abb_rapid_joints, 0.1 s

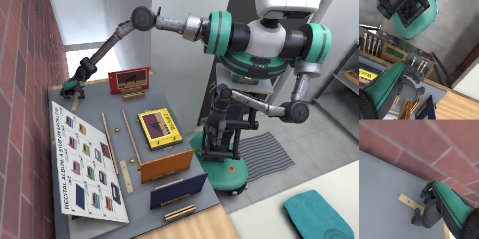R joints 34 101 -95 59 104 -16 52, 135 -852 39, 0 1 -100, 15 -99 -1, 19, tips 17 24 106, 17 71 108, 6 44 75, -10 40 66, -21 39 59. L joints 51 -5 -81 99 22 -105 -91, 366 -142 115, 89 0 -46, 46 5 88, 13, tips 14 -33 124, 24 -60 125, 7 -60 125, -10 -40 66, -21 -39 59. Torso joints 322. Base. Camera 940 -352 868, -67 4 -74, -6 99 11
T_ROB_R: MoveAbsJ [33.6,100.8,-94.9,59.1,103.9,-15.5,52.4], vmax, fine, tool0;
T_ROB_R: g_MoveTo 18.6;
T_ROB_R: Set_thumb [16.8,23.6,106.4];
T_ROB_R: Set_index [17.0,70.6,107.9];
T_ROB_R: Set_middle [6.2,43.7,74.7];
T_ROB_R: Set_ring [-9.5,40.0,65.9];
T_ROB_R: Set_little [-21.5,38.7,59.3];
T_ROB_L: MoveAbsJ [50.5,-4.7,-80.6,98.8,22.0,-104.5,-91.4], vmax, fine, tool0;
T_ROB_L: g_MoveTo 12.5;
T_ROB_L: Set_thumb [14.5,-32.7,124.4];
T_ROB_L: Set_index [23.8,-60.1,125.4];
T_ROB_L: Set_middle [6.6,-60.4,125.1];
T_ROB_L: Set_ring [-9.9,-40.1,66.2];
T_ROB_L: Set_little [-21.5,-39.0,59.4];
Set_torso [321.8];
Set_base [0.0,0.0,0.0];

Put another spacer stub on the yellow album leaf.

T_ROB_R: MoveAbsJ [32.1,97.4,-95.9,56.2,103.4,-13.9,54.8], vmax, fine, tool0;
T_ROB_R: g_MoveTo 18.2;
T_ROB_R: Set_thumb [16.8,23.9,106.4];
T_ROB_R: Set_index [17.0,70.7,108.0];
T_ROB_R: Set_middle [6.8,43.7,74.3];
T_ROB_R: Set_little [-20.8,38.5,59.2];
T_ROB_L: MoveAbsJ [50.5,-4.6,-80.6,98.9,22.0,-104.6,-91.4], vmax, fine, tool0;
T_ROB_L: g_MoveTo 12.3;
T_ROB_L: Set_index [23.8,-60.0,125.5];
T_ROB_L: Set_middle [6.6,-60.2,125.0];
T_ROB_L: Set_ring [-9.9,-40.0,65.7];
T_ROB_L: Set_little [-21.3,-38.9,59.4];
Set_base [0.0,-0.1,0.0];
